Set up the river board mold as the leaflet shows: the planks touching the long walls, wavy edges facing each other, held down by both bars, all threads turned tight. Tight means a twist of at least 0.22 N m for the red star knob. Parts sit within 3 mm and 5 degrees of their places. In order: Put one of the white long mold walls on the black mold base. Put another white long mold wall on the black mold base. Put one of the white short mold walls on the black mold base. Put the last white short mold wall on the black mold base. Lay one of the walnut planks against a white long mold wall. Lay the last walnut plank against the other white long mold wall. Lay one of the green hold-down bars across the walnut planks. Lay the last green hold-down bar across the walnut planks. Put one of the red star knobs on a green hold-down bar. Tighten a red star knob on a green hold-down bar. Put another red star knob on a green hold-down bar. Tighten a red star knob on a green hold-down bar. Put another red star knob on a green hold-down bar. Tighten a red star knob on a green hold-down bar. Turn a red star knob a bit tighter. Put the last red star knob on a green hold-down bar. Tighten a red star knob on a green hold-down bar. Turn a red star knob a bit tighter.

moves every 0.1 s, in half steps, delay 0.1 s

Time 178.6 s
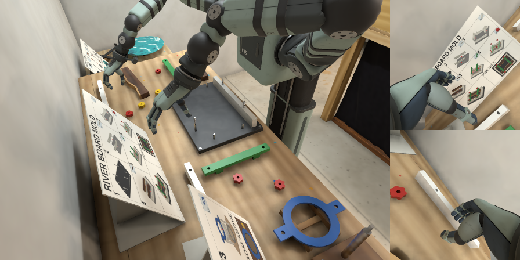C544 R401649488500600501411500454038t512514605i517565605m503564606r489565602e470567539 L474606374500600500592500538081t513510603i518411604m503411605r489410602e560540360

hold
hold
hold
hold
hold
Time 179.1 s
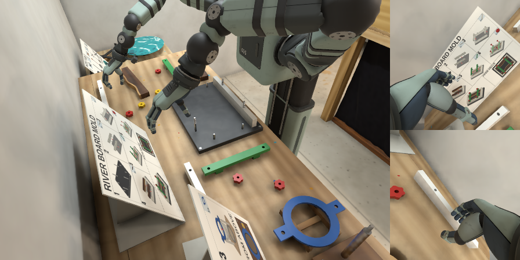C544 R401649487500600501411500454038t512514605i517565605m503564606r489565602e470568539 L475606373500600500592500538081t513510603i518411604m503411605r489410602e559540360

hold
hold
R491496493
R478494487
R465494481500498500500
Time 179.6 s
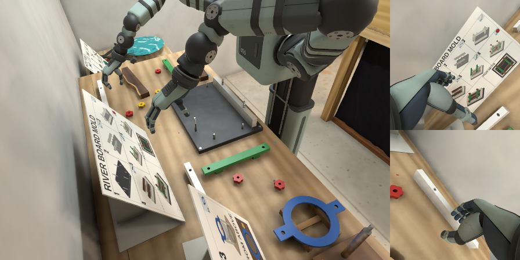C544 R399649486500600501411500454038t512514605i517565605m503564606r489565602e469568537 L475606374500600500592500538081t513510603i518411604m503411605r489410602e559540360

R456494477
R451496476500498500500
R455500475498498501500
R470508481
R483514491
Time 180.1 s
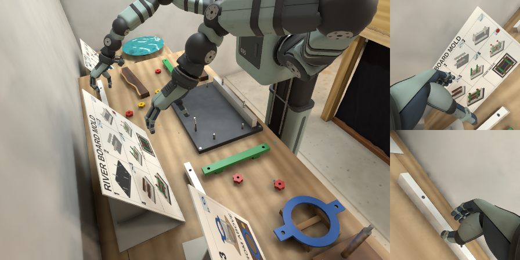C544 R387648480500600500412500452038t512514605i517565605m503564606r489565602e464572525 L474606373500600500592500538081t513510603i518411604m503411605r489410602e559540360

R494514497
R497508499
R500504500
hold
hold
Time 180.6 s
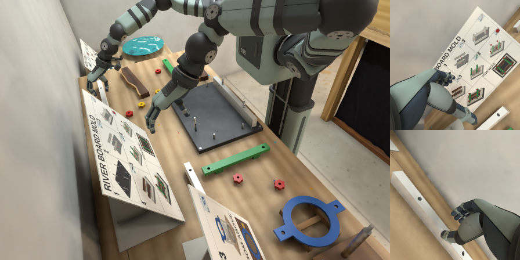C544 R385651479500600500412500452038t512514605i517565605m503564606r489565602e463574523 L475606374500600500592500538081t513510603i518411604m503411605r489410602e560540360

hold
R503516501
R501534502
R501546502
R501544502t500503500i500498500m500498500r500498500
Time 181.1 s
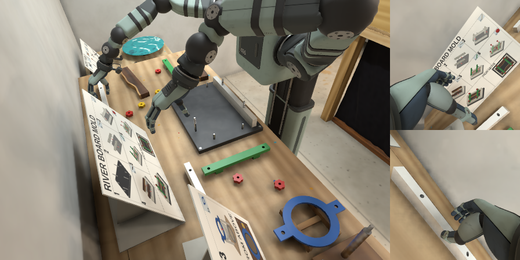C544 R385658479500600500412500452038t512514605i517565605m503564606r489565602e462578522 L475606374500600500592500538081t513510603i518411604m503411605r489410602e559540360

R503536501i500499500m500499500r500497500
R503524501t501508499i500496499m500497499
R503512501t500501500i500498500m500499500
Rt500504500i500497500m500498500
Rt500498500i500500501m500500501
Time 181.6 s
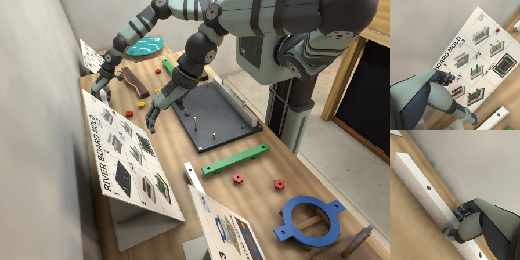C544 R385664480500600500412500452029t513519604i517561605m503561605r490563602e462582521 L475606374500600500592500538081t513510603i518411604m503411605r489410602e559540360

Rt499500500i500499500m500498500r500498500
Rt500503500i500496500m500495500r500495500
Ri500494500m500494500r500495500
Rt500504500m500494500r500495500
Rt500504500i500495500m500494500r500495500
Rt500504500i500494500m500494500r500495500
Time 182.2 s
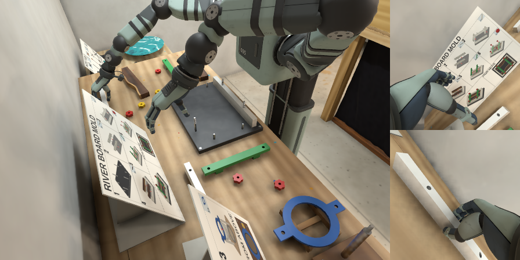C544 R385664480500600500412500452020t513522604i517556606m503555606r490557602e462582521 L475606374500600500592500538081t513510603i518411604m503411605r489410602e559540360

Rt500499500i500494500m500494500r500495500
Rt500504499i500497499m500498499r500494500
Rt501515495i500493497m500496497r500494500
Rt503525491i500489496m500495497r500496500
Rt503527489i500487495m500493497r500495498
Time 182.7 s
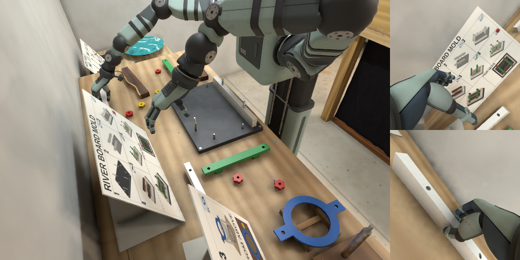C544 R385664480500600500412500452015t513523604i517552605m503551605r489550603e462582521 L475606374500600500592500538081t513510603i518411604m503411605r489410602e559540360

Rr501494498
Ri499486495
hold
hold
R514490501
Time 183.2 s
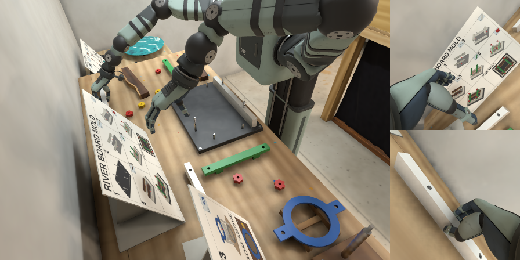C544 R385664480500600500412500452014t513525604i517552605m503551605r490550603e462582521 L475606374500600500592500538081t513510603i518411604m503411605r489410602e559540360

R529480502
R542470501
R554460501t499525490i500484494m501493497e514466540
R566454501
R574452500
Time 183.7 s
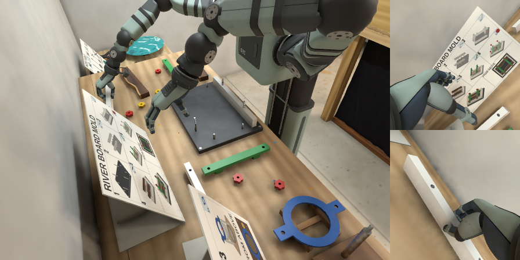C544 R394658480500600500412500452014t515525604i517553606m503551605r490548603e465573531 L475606374500600500592500538081t513510603i518411604m503411605r489410602e560540360

R577452501
R575452502
R567456500
R556464500
R533478501
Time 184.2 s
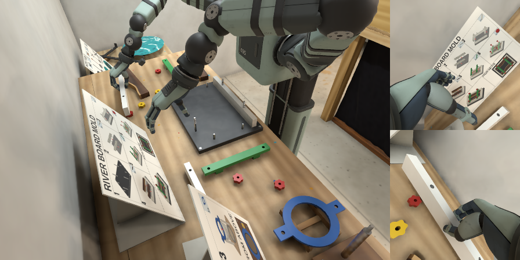C544 R413646480499600500412499452014t515525604i517553606m503551605r490548603e473564542 L475606374500600500592500538081t513510603i518411604m503411605r489410602e559540360

Rt498525490r500495498
hold
hold
hold
hold
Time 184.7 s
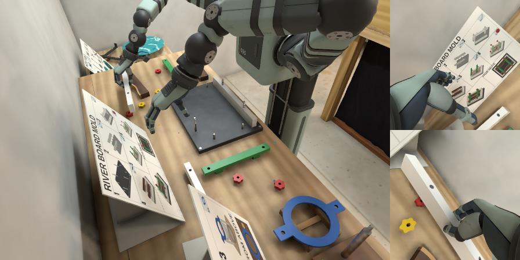C544 R415645480500600500412500452014t514525604i517553605m503551605r489548603e473563542 L474606374500600500592500538081t513510603i518411604m503411605r489410602e559540360

B497502500
B488509500
B475518500
Rt497525490i500485494r501494497 B464526500
B457531500
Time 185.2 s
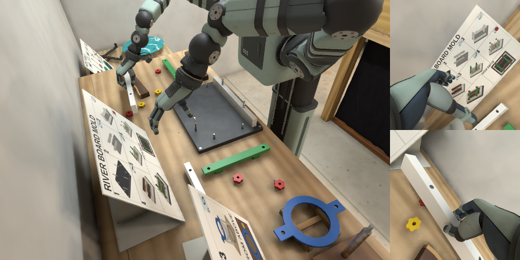C544 R422646479501600500412500452014t514525604i517553605m503551605r489548603e485563540 L481607372501600500593499538081t513510603i518411604m503411605r489410602e571540357

B454533500
R502498499 B457531500
B464527500
B475519500
B487509500
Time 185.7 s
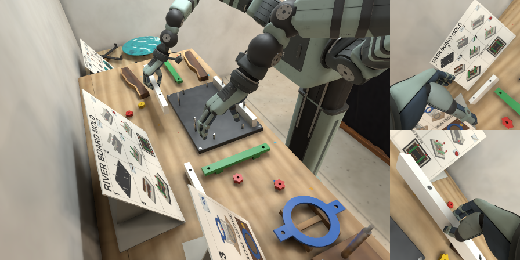C544 R451644471499600500412500452014t513524604i518552605m503551605r489548602e509563533 L510606364500600500593500538081t513510603i518411604m503411605r489410602e595540351

hold
hold
hold
hold
hold
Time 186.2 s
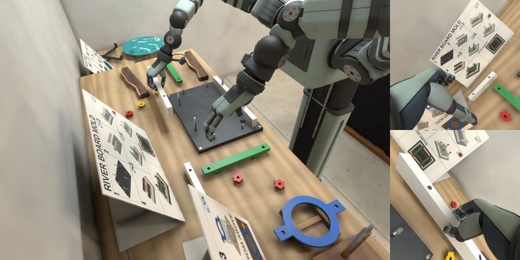C544 R452646471500600500412500452014t513524604i518552605m503551605r489548602e510563533 L510607365500600500593500538081t513510603i518411604m503411605r489410602e596540351

hold
Rm500494498
hold
hold
R513492490
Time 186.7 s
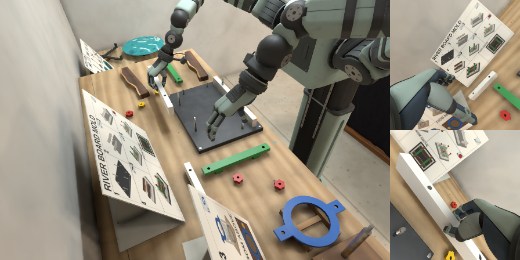C544 R452645471500600500412500452014t513524604i518552605m503551605r489548602e510563533 L511606364500600500592500538081t513510603i518411604m503411605r489410602e596540351

R527488479
R540482465
R549480457
R557478448
R563476442499500498500
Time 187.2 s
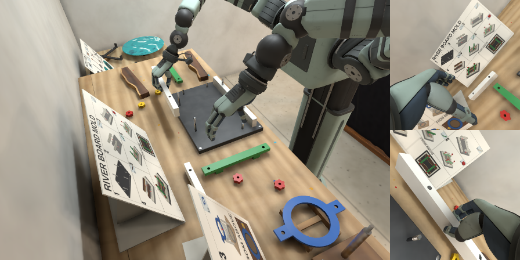C544 R461642464500600500412500452014t513524604i518552605m503551605r489549602e510558528 L512606364500600500592500538081t513510603i518411604m503411605r489410602e596540351

R567476437
R567478440
R561482446
R553490452e497486451
R539502468
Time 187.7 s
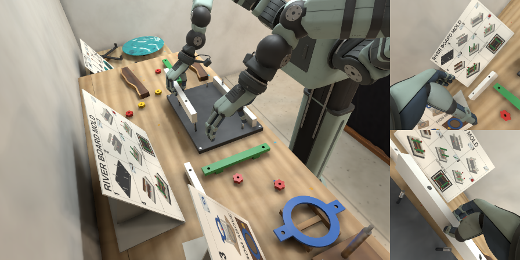C544 R477637448500600500412500452014t512524604i518552605m503551605r489549602e510551515 L512606364500600500592500538081t513510603i518411604m503411605r489410602e596540351

R524510481
R514512492
R508510498
hold
R503500501
